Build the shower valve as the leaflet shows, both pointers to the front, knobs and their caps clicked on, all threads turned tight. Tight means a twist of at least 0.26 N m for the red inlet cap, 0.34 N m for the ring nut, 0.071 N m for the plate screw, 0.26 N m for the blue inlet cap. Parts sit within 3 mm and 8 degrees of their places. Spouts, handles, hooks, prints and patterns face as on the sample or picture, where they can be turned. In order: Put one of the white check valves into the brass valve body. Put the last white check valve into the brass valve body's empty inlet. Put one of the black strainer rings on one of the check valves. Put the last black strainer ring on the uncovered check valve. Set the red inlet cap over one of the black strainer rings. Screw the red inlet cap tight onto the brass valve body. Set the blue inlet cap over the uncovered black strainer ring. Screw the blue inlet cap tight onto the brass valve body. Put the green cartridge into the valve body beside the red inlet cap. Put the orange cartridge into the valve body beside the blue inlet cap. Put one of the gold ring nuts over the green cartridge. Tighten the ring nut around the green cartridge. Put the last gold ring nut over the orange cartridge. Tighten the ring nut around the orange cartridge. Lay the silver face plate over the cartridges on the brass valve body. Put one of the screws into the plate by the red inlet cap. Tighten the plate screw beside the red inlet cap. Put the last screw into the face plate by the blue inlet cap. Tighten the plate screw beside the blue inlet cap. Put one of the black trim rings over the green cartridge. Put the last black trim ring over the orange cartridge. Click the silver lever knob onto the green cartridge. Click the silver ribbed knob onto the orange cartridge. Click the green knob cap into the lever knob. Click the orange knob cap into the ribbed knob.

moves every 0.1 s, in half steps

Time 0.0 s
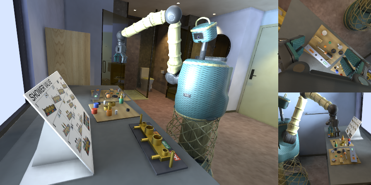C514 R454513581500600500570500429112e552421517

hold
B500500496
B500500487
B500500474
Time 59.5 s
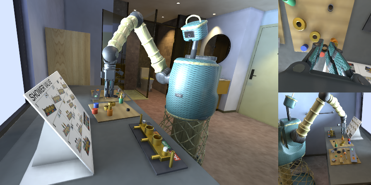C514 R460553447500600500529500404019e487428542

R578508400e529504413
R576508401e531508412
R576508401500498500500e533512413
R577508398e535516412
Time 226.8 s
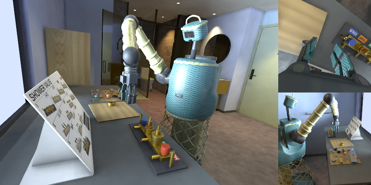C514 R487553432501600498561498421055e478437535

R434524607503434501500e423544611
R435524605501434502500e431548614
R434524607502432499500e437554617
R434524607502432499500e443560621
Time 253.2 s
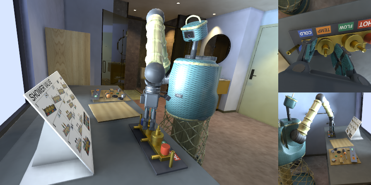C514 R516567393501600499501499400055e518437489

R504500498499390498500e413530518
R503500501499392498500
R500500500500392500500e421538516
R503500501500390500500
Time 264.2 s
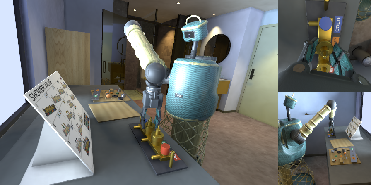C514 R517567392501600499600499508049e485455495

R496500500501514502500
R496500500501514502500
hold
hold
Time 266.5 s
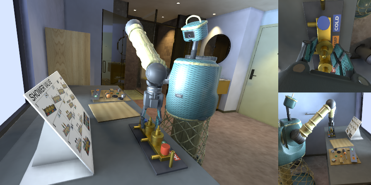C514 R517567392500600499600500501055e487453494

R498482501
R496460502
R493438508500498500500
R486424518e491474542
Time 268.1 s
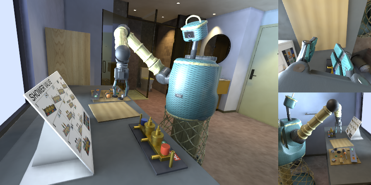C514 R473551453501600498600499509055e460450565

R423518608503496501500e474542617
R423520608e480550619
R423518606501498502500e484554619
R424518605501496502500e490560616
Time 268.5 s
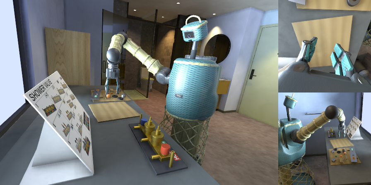C514 R456555477501600498599499511055e455461593

R424518605503496501500e493566614
R425520607503496501500e499576612
R423518606e502586610
R425518603503498501500e506592604
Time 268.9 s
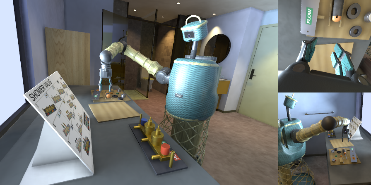C514 R439559501501600498599499514055e454479619

R439516585503498501500e507580579
R453512567504498503500e506568559
R458508556504498503500e501580553
R460510555503498501514e494616547
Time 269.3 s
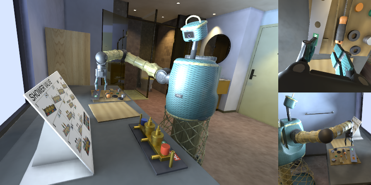C514 R428562517501600498599499516055e455499634

R456514557501498502500e495642545
R455518559501498502500e501638535
R459518558503498501500e507622528
R463522551503498501500
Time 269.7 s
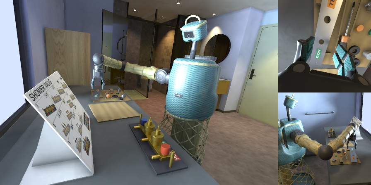C514 R418566530501600498598499518069e455529643

R469528542503498501500e511574514
R482528527503498501500e511534514
R493520512504498503500e508514512
R499508503e503514501
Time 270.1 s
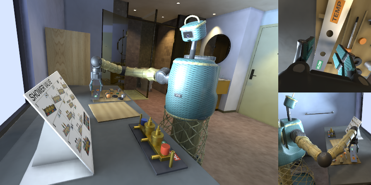C514 R413572537501600498598499519069e457539645

Re501506502
hold
hold
hold
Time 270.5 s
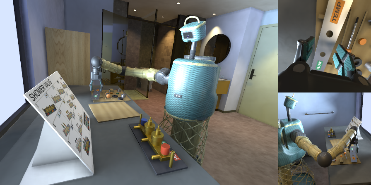C514 R413572537500600499598500519069e457539645

hold
R499504503
R495506504
R495506503
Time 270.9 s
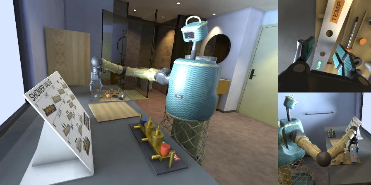C514 R413572537500600499598500519069e457540645

hold
R502498499
hold
hold
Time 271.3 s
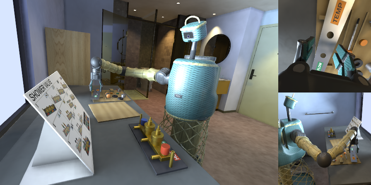C514 R412573537500600499598500519069e457540645

R507500497
R511504499
R509512500500498500500
R504520500e506504508
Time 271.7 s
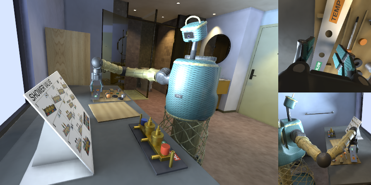C514 R414573537500600499598500519069e458541646

R502526499e505500506
R501528502e505502506
R500518500e503498505
R502508499
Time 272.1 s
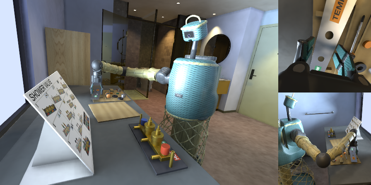C514 R414579537500600499598500520069e459541647

hold
hold
R504498498500500500480
R502500499
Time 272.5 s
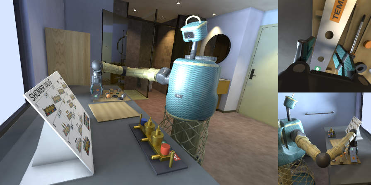C514 R414579537500600499598500520066e459541647

hold
hold
hold
hold
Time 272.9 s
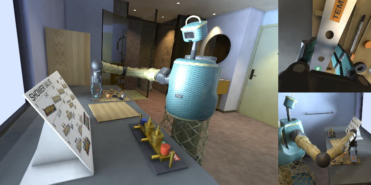C514 R414579537500600499598500520057e459541647

R503482496
R506462490
R516444477
R531436458
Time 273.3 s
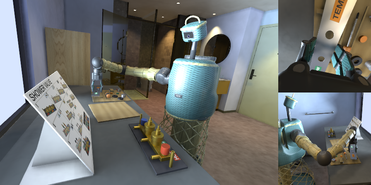C514 R416571534500600499598500520057e457537645

R551440431500498500500
R566452408
R577468394500496500500
R581478387
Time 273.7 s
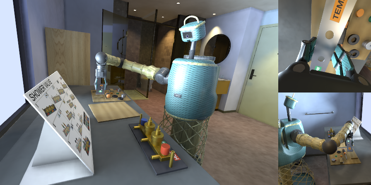C514 R430562514500600499598500522057e450516633

R581486387
R579488388499498498500
R577490389499496498500
R573490394497496499500
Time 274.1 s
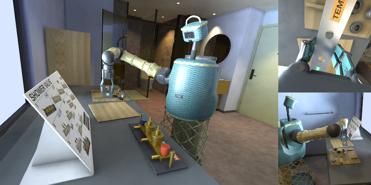C514 R448559489500600500597500524057e446492611

R568492398e491428393
R569492395497498499500e494434383
R576488390499496498500e501438377
R578486387e507446372
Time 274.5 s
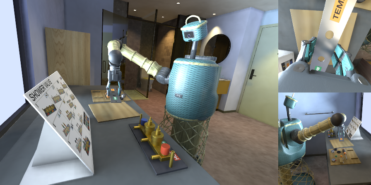C514 R464557465500600500597500526057e445476585

R576486390497498499500e513452376
R574490391497496499500e518458376
R576488390e524464375
R577486387498498501500e529472377
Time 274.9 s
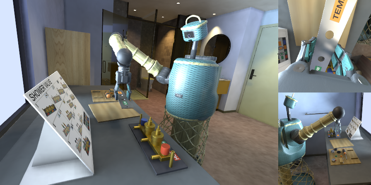C514 R480554441500600500596500527057e449466556

R577486389498498501500e534476377
R576488390497496499500e537482380
R575488388e543486382
R575488388497498499500e547492386
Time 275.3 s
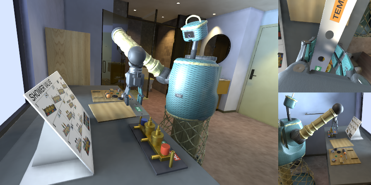C514 R497551417500600500596500529057e458461529

R575486388498498501500e552498386
R574488391498498501500e556502391
R570492397497496499500e555506398
R565496404e553512408
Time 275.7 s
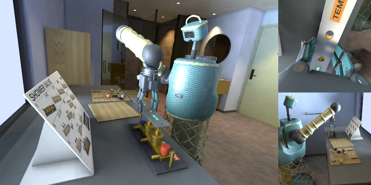C514 R513550394500600500595500532057e470462505

R551506422497498499500e545516423
R539514439498498501500e534518441
R524516462498498501500e519514462
R511518481
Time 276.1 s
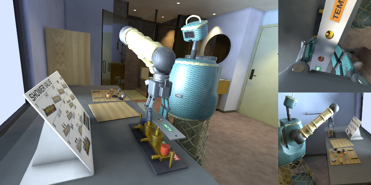C514 R521553383500600500594500533057e478465491

R502510495
hold
hold
R500498500
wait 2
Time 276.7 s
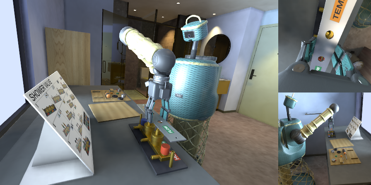C514 R521554382500600499594500533057e479466490

R502496499
R502494499
hold
hold
hold
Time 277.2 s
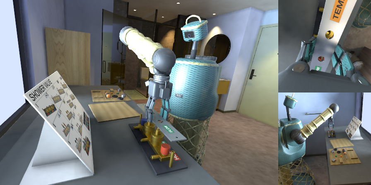C514 R521553382500600499594500533057e479465490

R497504499500498500500
R494510501
R496516500
R498518501
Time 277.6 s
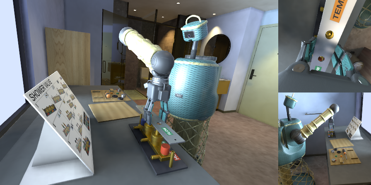C514 R520556382500600499594500534057e478466490

R501524502
R503528501
R502528499
R500526500e493516495
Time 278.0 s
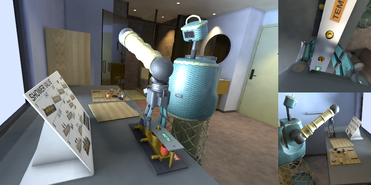C514 R520562382500600499594500534057e478468489

R501522502
R500520500
R500512500
R501506502
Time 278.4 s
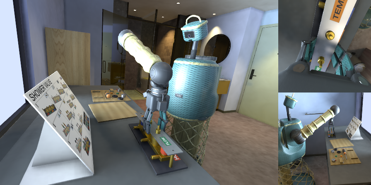C514 R520566382500600499594500534057e477471488

R501504502
R502504499
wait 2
R500502500
R501502502499502498500
hold
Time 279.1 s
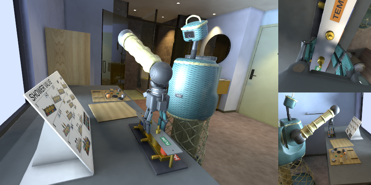C514 R520566382500600499594500533057e477471488

hold
R500502500
hold
hold
R498502501
hold
hold
R500498500500500500500
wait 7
R500500500500500500510
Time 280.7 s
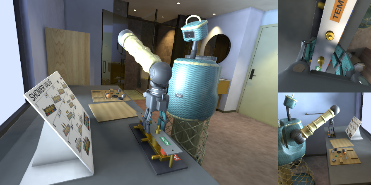C514 R520566382501600499594500533057e477471488

R500500500500500500509
hold
hold
hold
hold
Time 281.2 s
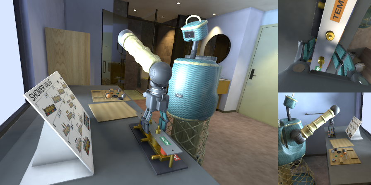C514 R520566382501600499594499533066e477471488

R499484503
R497468504500502500500
R493448512498506501500
R484438528500510500500e492466539
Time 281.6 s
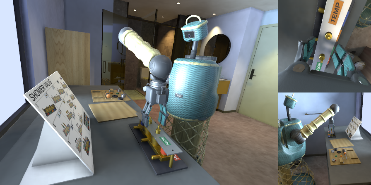C514 R519558384501600498595500530066e477467491

R466440554500514500500e475466563
R452456579500518500500e465464584
R443478594500520500500e459472593
R441498599502520499500e455482595
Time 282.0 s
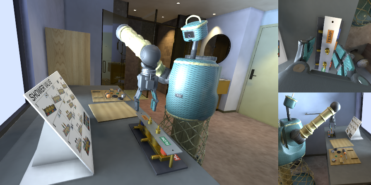C514 R508550402501600498599500516066e470459508

R438512601503520501500e455490595
R438518601503518501460e458494596
R439520603502518499460e461498599
R440522600502520499460e466502599
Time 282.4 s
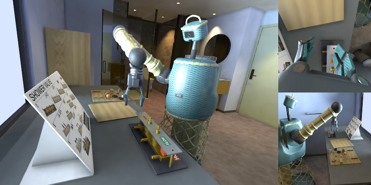C514 R494554425501600498600499502066e460458530

R445530593503520501500e470508590
R452534581503520501500e474512575
R464540559503520501464
R475542541500518500500
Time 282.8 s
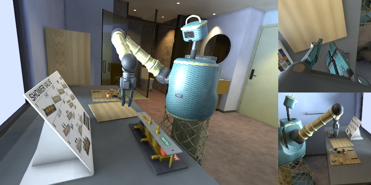C514 R485562440501600498599499487024e454460547

R488536521500516500500
R495526509503512501500
R499514503503506501500
hold
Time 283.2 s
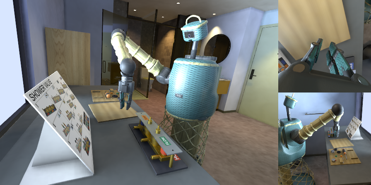C514 R484567442501600499598499480024e454461548

hold
B500500499
B500500490
B500500473
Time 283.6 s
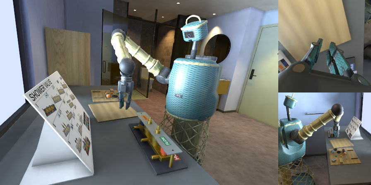C514 R482567445500600499597499477024e454461550

R499498503 B500500456
R498498505 B500500445
B500500442
B500500446
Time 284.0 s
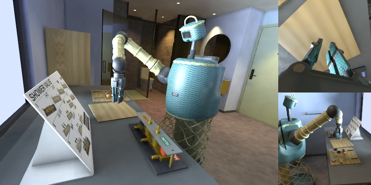C514 R468567466500600499593499464024e457461575

B500500458
B500500475
R502500495
hold
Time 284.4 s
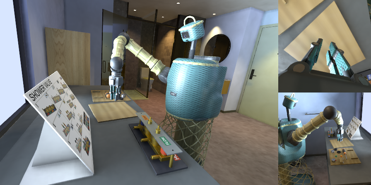C514 R462567478500600499590499456024e460461588

hold
hold
R500500500
hold
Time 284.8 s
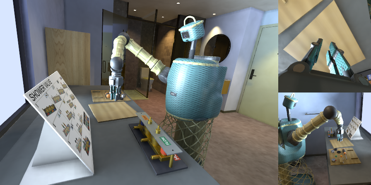C514 R463567478500600499590499456024e460461587

hold
hold
R495492513500506500500
R490486529500512500500
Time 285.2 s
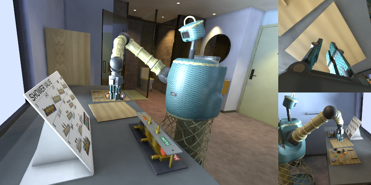C514 R462566480500600499588499453024e460460589

R484484550500516500500
R475488568500518500500e509506573
R467490587500520500500e509516596
R461494603502522499500e514522611
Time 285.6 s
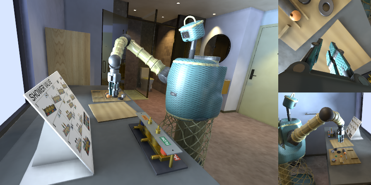C514 R456564496500600498581499441024e462461605

R460494610502522499500e520528615
R459496613502520499500e525534617
R457496614501520502500e528540618
R457496614503522501500e531548614
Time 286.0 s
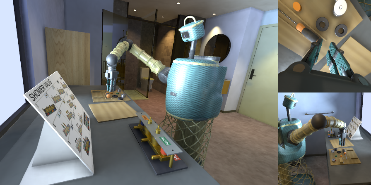C514 R446563522500600498570498429024e467469632

R457496614503522501500e535554610
R458496611503520501500e536564607
R457496614503520501500e537576604
R457500614503522501500e538588597
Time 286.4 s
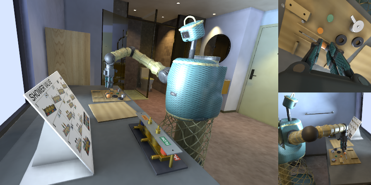C514 R437563547501600498558498419024e475485657

R460506606503522501500e535598585
R466514594503520501500e530604570
R472526571503520501500e515614550
R480534550503522501500e507608532
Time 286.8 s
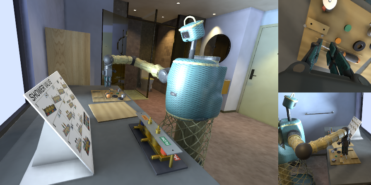C514 R431566564500600498546498411024e482510674

R487534528504518500500e501570515
R496524511503512501500
R501512502503508501500
hold
